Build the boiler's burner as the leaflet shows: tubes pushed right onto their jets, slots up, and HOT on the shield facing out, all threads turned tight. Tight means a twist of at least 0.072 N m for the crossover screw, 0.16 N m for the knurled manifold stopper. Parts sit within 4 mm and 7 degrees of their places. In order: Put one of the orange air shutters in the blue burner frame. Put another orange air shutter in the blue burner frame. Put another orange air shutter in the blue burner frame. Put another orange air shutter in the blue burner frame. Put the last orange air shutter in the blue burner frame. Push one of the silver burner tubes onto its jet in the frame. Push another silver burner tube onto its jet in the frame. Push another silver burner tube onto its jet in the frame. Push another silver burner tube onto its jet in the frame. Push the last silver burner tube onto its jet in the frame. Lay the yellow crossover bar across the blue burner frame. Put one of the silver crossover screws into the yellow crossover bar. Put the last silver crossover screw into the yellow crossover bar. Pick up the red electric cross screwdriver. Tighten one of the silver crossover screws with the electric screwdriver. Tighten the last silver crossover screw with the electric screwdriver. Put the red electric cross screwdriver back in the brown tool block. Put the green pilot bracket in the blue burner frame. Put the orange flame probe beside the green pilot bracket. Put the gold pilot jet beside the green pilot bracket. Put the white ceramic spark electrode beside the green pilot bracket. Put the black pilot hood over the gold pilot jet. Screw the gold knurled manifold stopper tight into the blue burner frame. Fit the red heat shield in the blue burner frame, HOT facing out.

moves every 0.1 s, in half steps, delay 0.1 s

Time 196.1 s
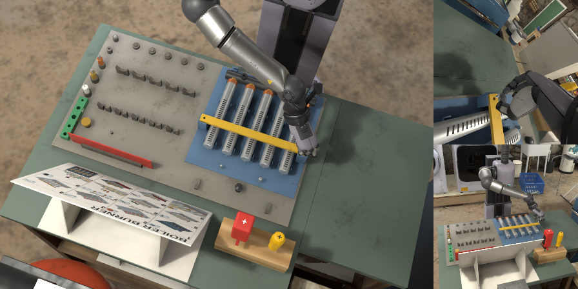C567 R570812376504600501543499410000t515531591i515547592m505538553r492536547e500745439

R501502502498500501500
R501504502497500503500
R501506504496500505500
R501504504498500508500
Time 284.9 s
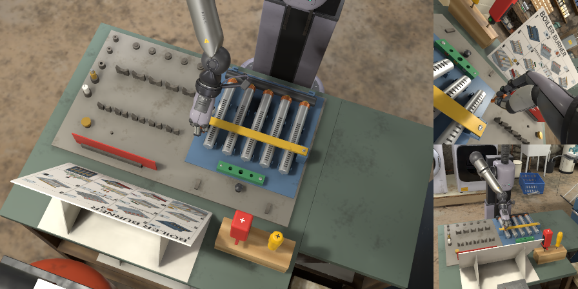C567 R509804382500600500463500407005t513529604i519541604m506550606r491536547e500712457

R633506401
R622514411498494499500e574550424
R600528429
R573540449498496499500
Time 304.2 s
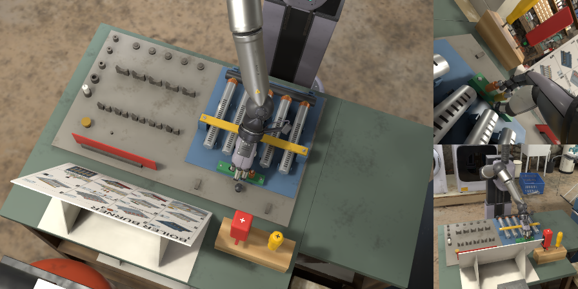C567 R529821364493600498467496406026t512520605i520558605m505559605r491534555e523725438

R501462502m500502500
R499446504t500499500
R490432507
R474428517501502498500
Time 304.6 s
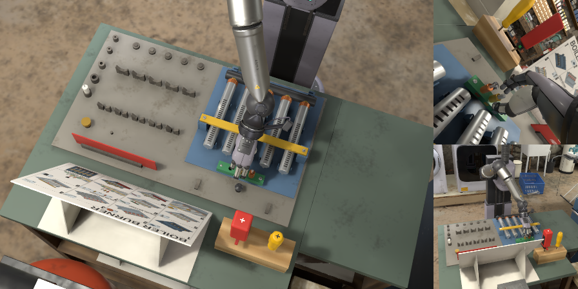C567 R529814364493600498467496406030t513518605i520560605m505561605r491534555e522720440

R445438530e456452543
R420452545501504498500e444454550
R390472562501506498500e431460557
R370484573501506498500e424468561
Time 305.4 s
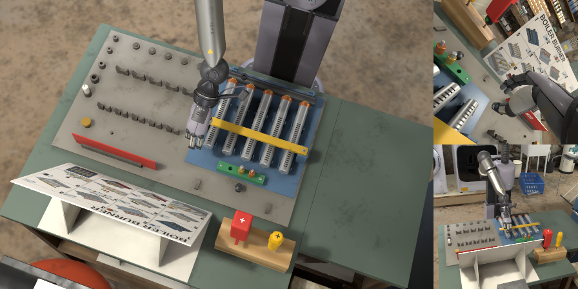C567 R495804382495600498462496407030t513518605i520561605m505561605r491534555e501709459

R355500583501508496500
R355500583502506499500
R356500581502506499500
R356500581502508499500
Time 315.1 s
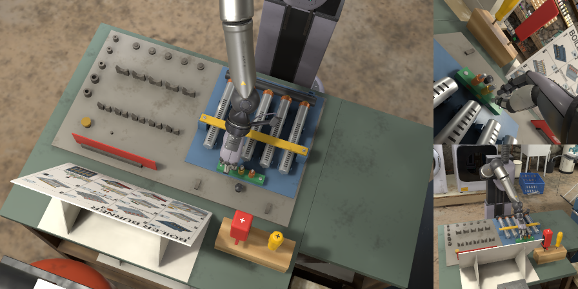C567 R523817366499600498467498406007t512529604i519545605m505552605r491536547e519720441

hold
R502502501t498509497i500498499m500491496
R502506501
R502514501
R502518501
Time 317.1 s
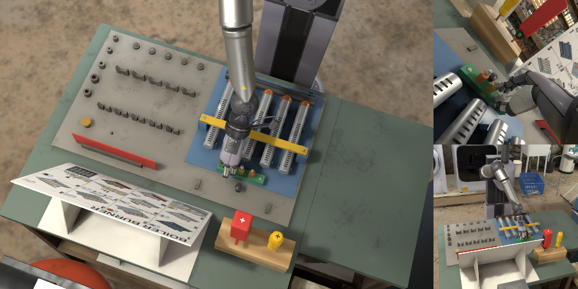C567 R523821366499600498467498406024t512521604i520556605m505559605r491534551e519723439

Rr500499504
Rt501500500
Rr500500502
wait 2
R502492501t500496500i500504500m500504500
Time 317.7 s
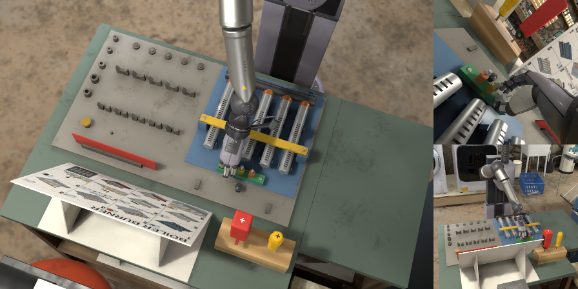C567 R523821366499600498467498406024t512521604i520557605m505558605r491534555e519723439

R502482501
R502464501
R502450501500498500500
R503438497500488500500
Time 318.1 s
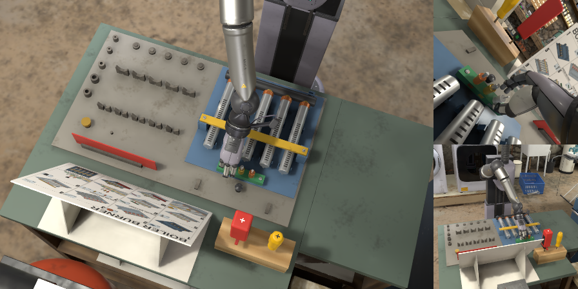C567 R523817366499600498467498406032t512518604i520561605m505562605r491534556e520720441

R507436492500476500500
R509446484500456500500
R513462477502438501500e407528519
R515476469502424501500e373572515
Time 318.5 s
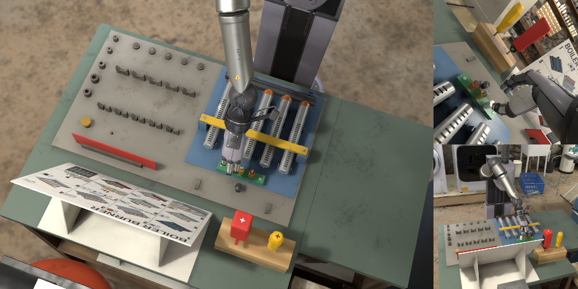C567 R524808363499600498486498401032t512518604i520561605m505562605r491534556e513718444

R514488467502418501500e369608507
R511494464502412501500
R509500463502410501500
R508514467500414500500
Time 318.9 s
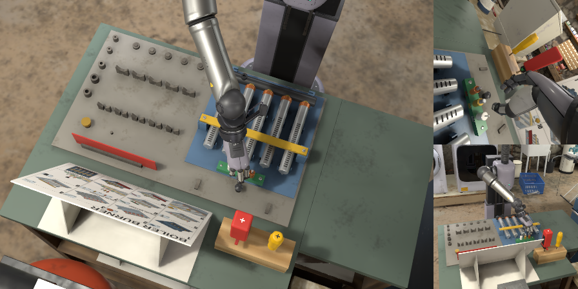C567 R526807358500600500531500405032t512518604i520561605m505562605r491534556e495736445

R508530473499424498500
R508546481498444499500
R508556488498462499500
R506554493
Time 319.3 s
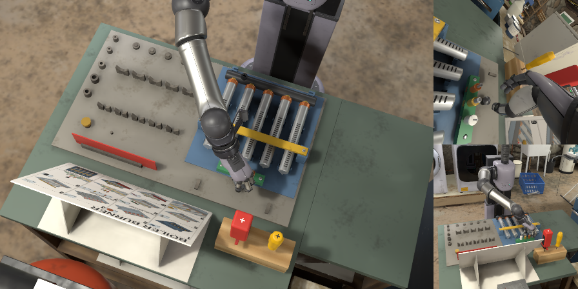C567 R527813354500600500562500422032t512518604i520561605m505562605r491534556e495752441

R505544497500490500500
R502530501
hold
hold
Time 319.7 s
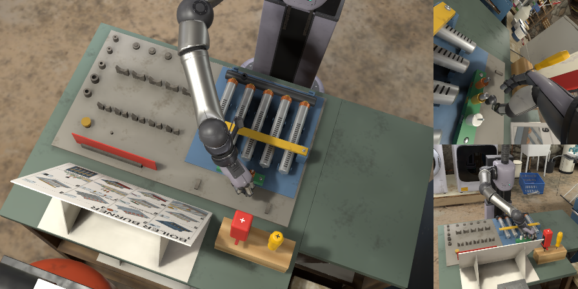C567 R527819353501600500565500424032t512518604i520561605m505562605r491534556e497757440

hold
hold
R503506503
R503514503
R501530502
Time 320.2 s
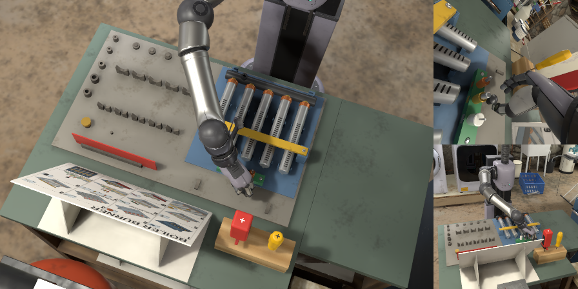C567 R527820353501600500565500424032t512518604i520561605m505562605r491534556e497757440

R501540502
R501542502
R501534502
R501520502
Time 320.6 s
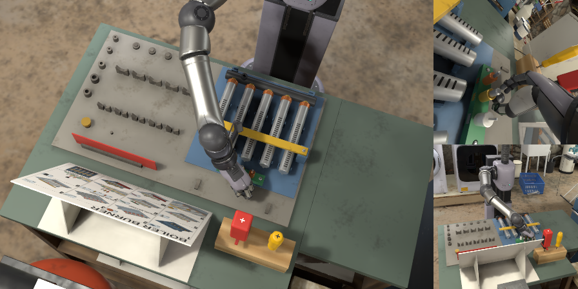C567 R527826353501600500565500424032t512518604i520561605m505562605r491534556e498761439

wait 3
R502498501
hold
hold
Rt500506500i500495500m500496500
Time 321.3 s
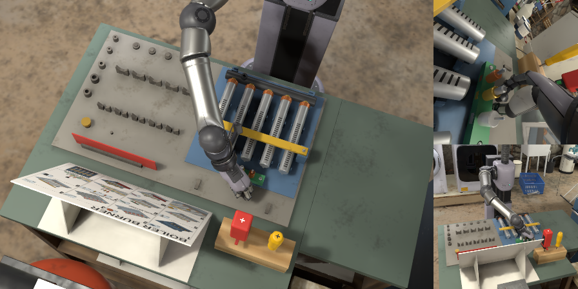C567 R527828354501600500565500424032t512518604i520561605m505562605r491534556e499761439

hold
Ri500495500m500496500
Rt500505500i500495500m500496500
Ri500495500m500496500
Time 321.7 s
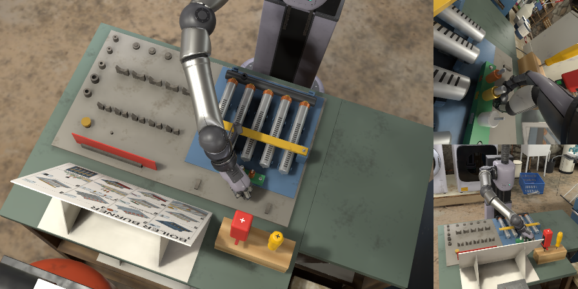C567 R527828353501600500565500424020t512524604i520555605m505557605r491534556e499761439

Rt500504500i500495500m500496500
Rt500504500i500495500m500496500
Rt500504500i500495500m500496500
Rt500499500i500495500m500501500
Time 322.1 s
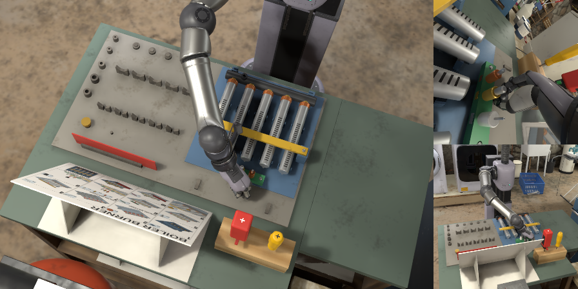C567 R527828353501600500565500424012t512527605i520550606m505553605r491534556e499761439

Rt501505498i500498499m500498499
Rt501511496i499496498m500496498r500500498
Rt502514496i499496498m500494498
R501496502t501510497i499496498m500496498r500500497
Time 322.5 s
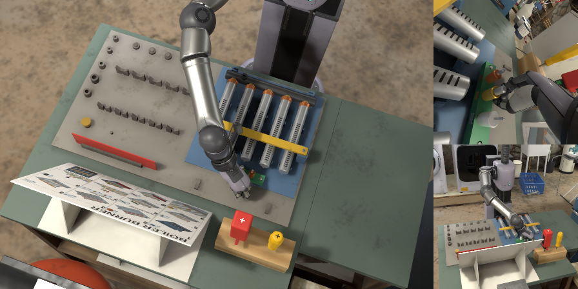C567 R527828353501600500565500424010t513529604i520549605m506553605r491534554e499761439

R502490501m499495498
R502476501i499495498r500500498
R502458501r500500498
R501438502r500500498e485466508
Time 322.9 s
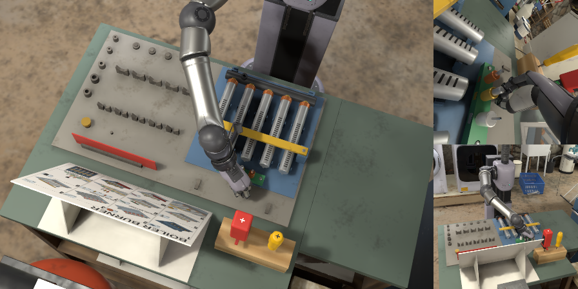C567 R527825353501600500565500424010t513529604i520549605m505553605r491534552e498760439

R501418502500502500500t501510497r500500498e482460511
R503408505500508500500r500501498e482446511
R504408507500520500500r500501498e481434515
R506426514500536500500i499494498m500494498r500501498
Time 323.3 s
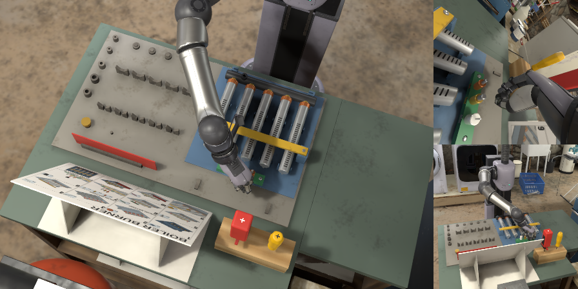C567 R527812354500600500562500422010t513529604i520549605m505553605r491535549e495752441

R508448521500556500500t500511496
R509470526500572500500t501512496r500501499
R510484530500584500500i499494498r500501499e547372512
R511494532500590500500m500493497e584368504
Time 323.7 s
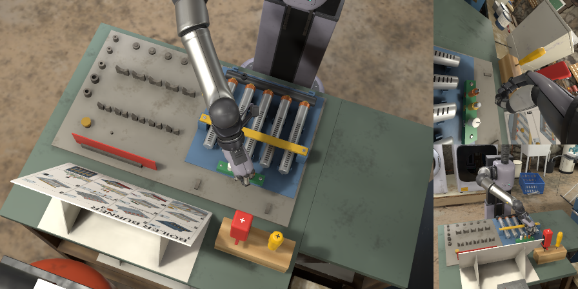C567 R528806357500600500532500405009t513529604i520549605m505553605r491536547e496736444

R509498534500594500500e615378498
R506504531500588500500
R501508525498578499500
R501512519498560499500
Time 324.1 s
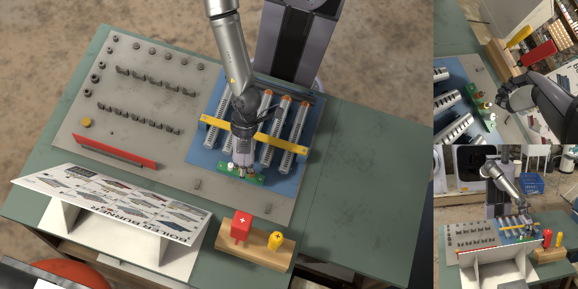C567 R530806362500600500485500401009t513529604i520548605m505553605r491536547e514719443

R500516513498542499500
R502514509500524500500
hold
hold
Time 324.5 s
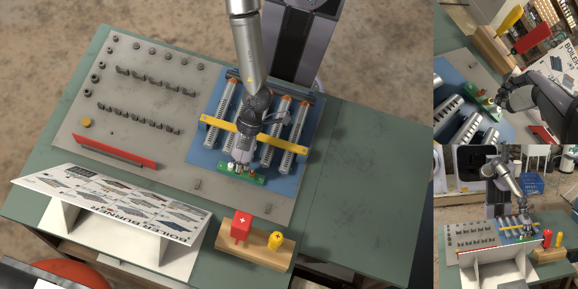C567 R529809363500600500467500405009t513529604i520548605m505553605r491536547e522717442

hold
hold
R502504501499500504500
R504510501498500506500
R503514503498500506500
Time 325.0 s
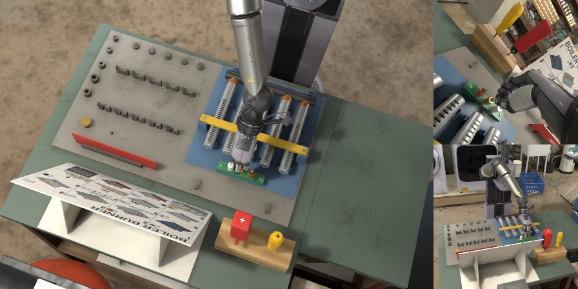C567 R529809363499600500467500406009t513529604i520548605m505553605r491536547e523717442

R503514503498500506500
R501512502
R501510502
hold
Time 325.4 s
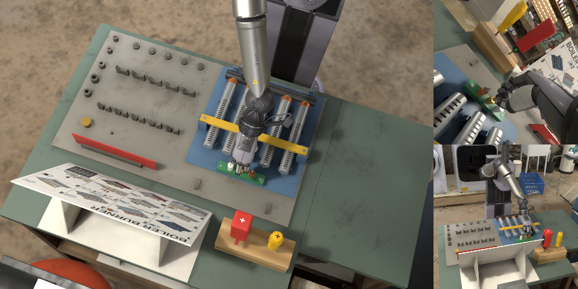C567 R530812364497600499467498406009t513529604i520548605m505553605r491536547e526718441

Rt500512496
hold
hold
R502504501
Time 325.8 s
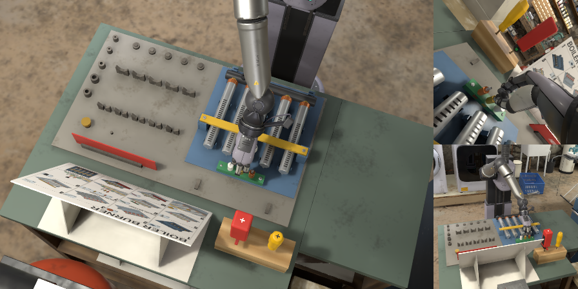C567 R530812364496600499467498406009t512529604i520548605m505553605r491536547e526718441

R500512500e497508495
R500518500e500512492
R500522500e500514492
hold
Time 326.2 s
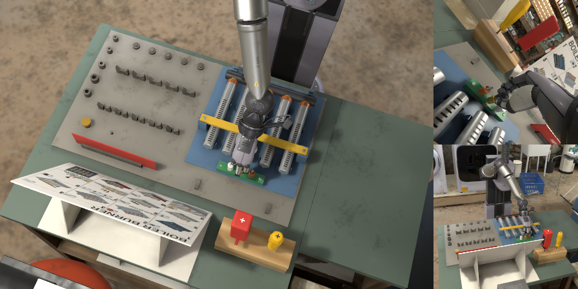C567 R529814364496600499467498406009t512529604i520548605m505553605r491536547e526720440

hold
hold
R501502502
hold
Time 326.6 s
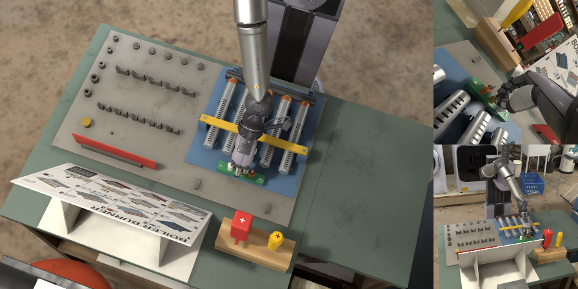C567 R529816364496600499467498406009t512529604i520548605m505553605r491536547e527720439

hold
Rt500506498i499498499m500496498
Rt501500500i500501500m500499500
Rt500498500i500502500m500501500
Rt500497500i500503500m500503500
Rt500497500i500504500m500504500
Rt500494500i500507500m500507500r500499502
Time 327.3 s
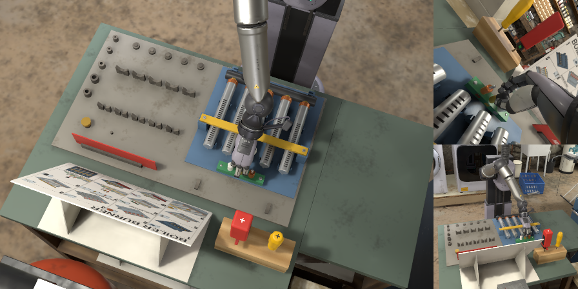C567 R529816364496600499467498406014t512526604i520551605m505555605r491536547e527720439

Rt500494500i500507500m500504500r500499504
Rm500501500r500499504
Rr500499505
Rr500499504
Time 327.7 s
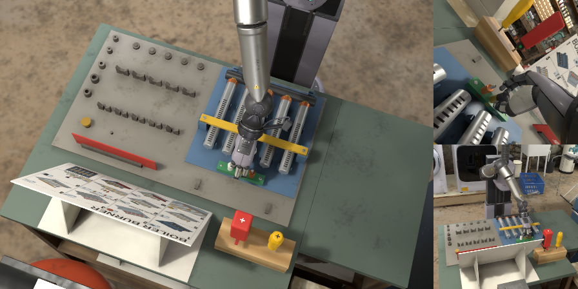C567 R529816364496600499467498406026t512521604i520558605m505559605r491535551e527720439

Rr500499504
hold
hold
R502490501
R502482501
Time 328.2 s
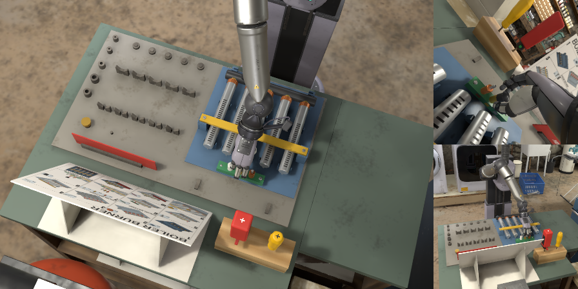C567 R529816364496600499467498406026t512520604i520558605m505559605r491533555e527720439

R502470501
R501464502
R501464502
R501468502
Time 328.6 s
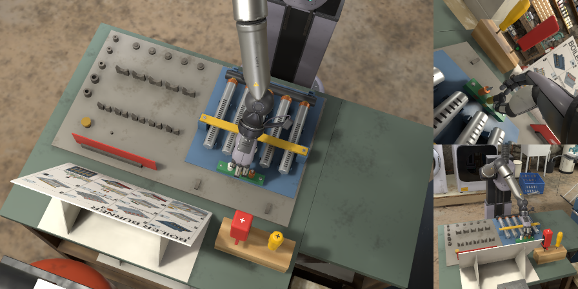C567 R529812364497600499467498406026t512520604i520558605m505559605r491534556e525718441

R502478501
hold
hold
hold
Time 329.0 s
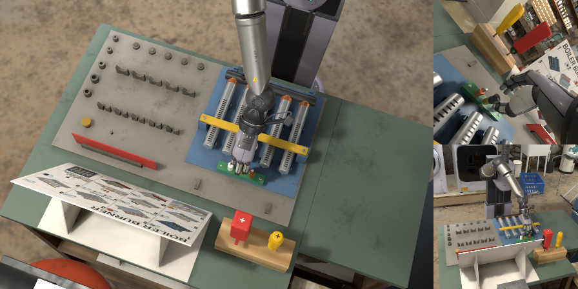C567 R530809364496600499467498406026t512520604i520558605m505559605r491534556e525716442

hold
B499496500
B495486500
B490471500
B485457500
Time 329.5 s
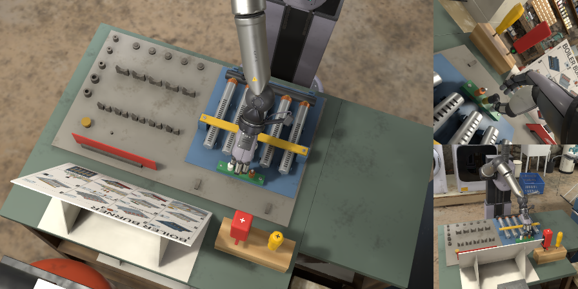C567 R528809365496600499467498406026t512520604i520558605m505559605r491534556e520716446

B482447501
B481444501
B483447500
B485456500
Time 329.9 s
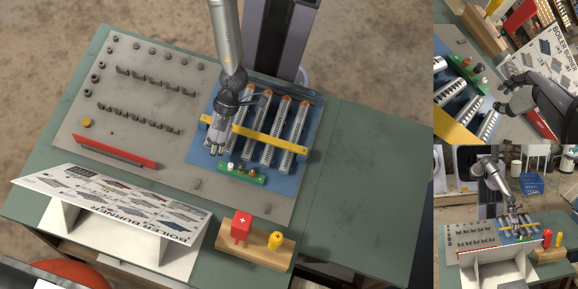C567 R509808380497600499467498406026t512520604i520558605m505559605r491534556e502716460

B489469500
B495485500
hold
hold
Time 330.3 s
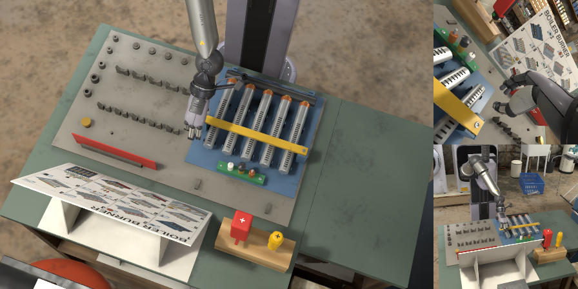C567 R500808387497600499467498406026t512520604i520558605m505559605r491534556e495717465

hold
hold
hold
hold
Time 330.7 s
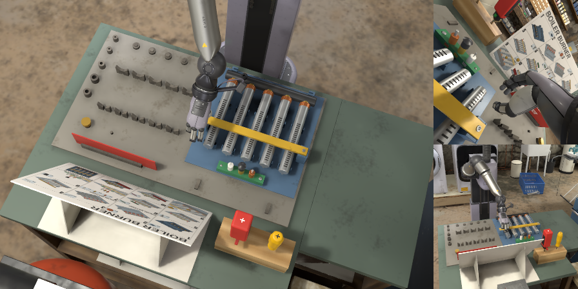C567 R500809386496600499467498406026t512520604i520558605m505559605r491534556e495716465

hold
R493500502500498500500t500496500i500504500m500504500
R477500506500494500500t500494500i500506500m500506500
R449500510500488500500
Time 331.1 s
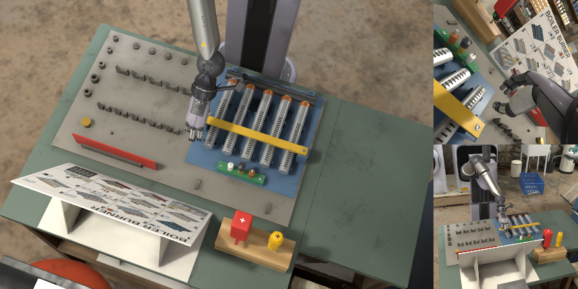C567 R500809386496600499468498405030t512518604i520560605m505561605r491534556e495716465

R421500514500482500500
R388500519501476498500
R364502523501470498500
R348502527501468498500
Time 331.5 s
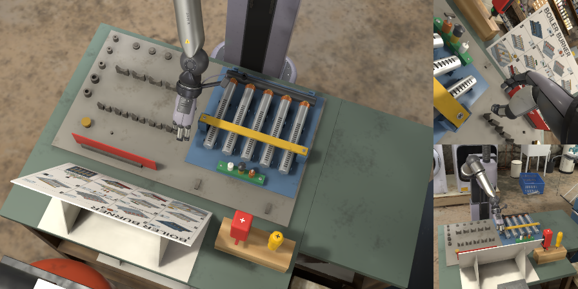C567 R487809388497600499477498403038t512514604i520564605m505565605r491534556e483716469

R342504527501466498500
R338504528501464498500
R335504529502464499500
R333504530502464501500
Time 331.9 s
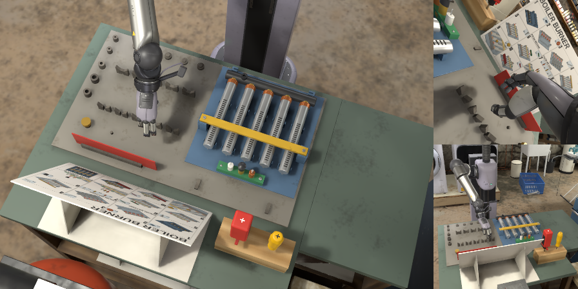C567 R463810392499600499496499400038t512514604i520564605m505565605r491534556e454730481

R335504531502464501500
R343508529500464500500
R355514526500466500500
R381522522500472500500
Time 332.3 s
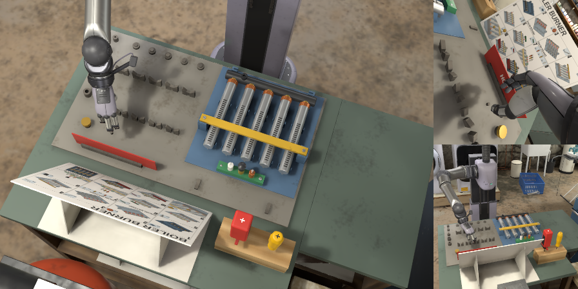C567 R437811397500600500515500401038t512514604i520564605m505565605r491534556e444747489

R410528517500478500500
R447528511
R473526507499492502500
R491516504
